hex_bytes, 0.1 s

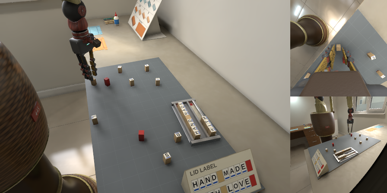R -259 448 692, 0 100 0, 48 0 88, 28. Camera 522, -1 65 76, 100 2 0

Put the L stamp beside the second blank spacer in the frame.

803807830800800800CAA
